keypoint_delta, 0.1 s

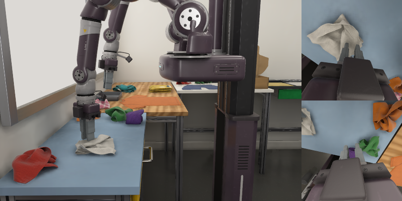R -197 154 1136, -12 99 -6, -42 0 91, 22. L -231 300 876, 0 100 -1, -77 0 64, 21. Base. Camera 1136, 0 19 98, 100 1 0

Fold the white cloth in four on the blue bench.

R500500500 L499512501500500500500500500 B500500500
